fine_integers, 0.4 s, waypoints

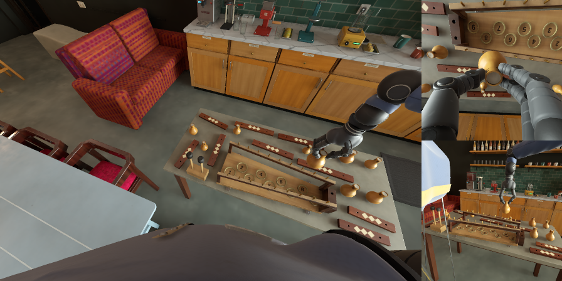R 521 -501 298, 1 -1 -100, 32 95 0, 21, tips 0 -22 177, 15 22 178, -15 23 178. Base. Camera 126 -6 930, 57 4 -82, 5 -100 -1
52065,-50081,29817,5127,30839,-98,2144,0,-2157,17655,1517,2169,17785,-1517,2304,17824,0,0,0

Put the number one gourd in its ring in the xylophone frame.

52369,-34575,30469,5124,30892,18,691,0,-1004,17235,1517,1301,17484,-1517,1367,17569,2,-8,2
